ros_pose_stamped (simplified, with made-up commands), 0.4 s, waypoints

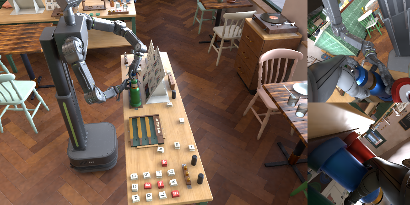R 437 -38 111, 100 -1 0, 1 100 0, 81, tips 13 -9 104, 18 88 105, 3 87 105, -11 88 102, -23 86 87. L 436 -36 213, 0 0 -100, 61 79 0, 59, tips 12 -3 104, 20 -75 105, 5 -76 105, -8 -34 52, -18 -33 47. Base. Camera 414 -1614 1312, 8 74 -66, 99 -12 -1
right_pose: {position: {x: 0.4367, y: -0.0384, z: 0.1113}, orientation: {x: 0.001, y: 0.707, z: -0.002, w: 0.707}}
right_gripper: {position: 0.0806}
right_thumb: {thumb_x: 0.0127, thumb_y: -0.0089, thumb_z: 0.1038}
right_index: {index_x: 0.0178, index_y: 0.0881, index_z: 0.1046}
right_middle: {middle_x: 0.0033, middle_y: 0.0873, middle_z: 0.1050}
right_ring: {ring_x: -0.0107, ring_y: 0.0876, ring_z: 0.1023}
right_little: {little_x: -0.0227, little_y: 0.0856, little_z: 0.0869}
left_pose: {position: {x: 0.4355, y: -0.0357, z: 0.2135}, orientation: {x: -0.322, y: -0.947, z: 0.002, w: 0.000}}
left_gripper: {position: 0.0594}
left_thumb: {thumb_x: 0.0121, thumb_y: -0.0034, thumb_z: 0.1043}
left_index: {index_x: 0.0198, index_y: -0.0752, index_z: 0.1054}
left_middle: {middle_x: 0.0051, middle_y: -0.0756, middle_z: 0.1055}
left_ring: {ring_x: -0.0082, ring_y: -0.0338, ring_z: 0.0521}
left_little: {little_x: -0.0184, little_y: -0.0328, little_z: 0.0467}
base: {forward: 0.0000, left: 0.0000, turn_left: 0.000}

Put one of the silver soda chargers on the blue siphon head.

right_pose: {position: {x: 0.3828, y: -0.0383, z: 0.1111}, orientation: {x: 0.003, y: 0.708, z: 0.002, w: 0.706}}
right_thumb: {thumb_x: 0.0122, thumb_y: -0.0080, thumb_z: 0.1035}
right_index: {index_x: 0.0177, index_y: 0.0880, index_z: 0.1044}
right_middle: {middle_x: 0.0034, middle_y: 0.0878, middle_z: 0.1049}
right_ring: {ring_x: -0.0106, ring_y: 0.0879, ring_z: 0.1022}
right_little: {little_x: -0.0235, little_y: 0.0872, little_z: 0.0856}
left_pose: {position: {x: 0.4335, y: -0.0181, z: 0.2726}, orientation: {x: -0.322, y: -0.947, z: -0.001, w: 0.001}}
left_gripper: {position: 0.0496}
left_thumb: {thumb_x: 0.0131, thumb_y: -0.0100, thumb_z: 0.1043}
left_index: {index_x: 0.0199, index_y: -0.0689, index_z: 0.1053}
left_middle: {middle_x: 0.0050, middle_y: -0.0694, middle_z: 0.1052}
left_ring: {ring_x: -0.0082, ring_y: -0.0339, ring_z: 0.0552}
left_little: {little_x: -0.0178, little_y: -0.0328, little_z: 0.0501}
base: {forward: 0.0000, left: 0.0004, turn_left: 0.000}
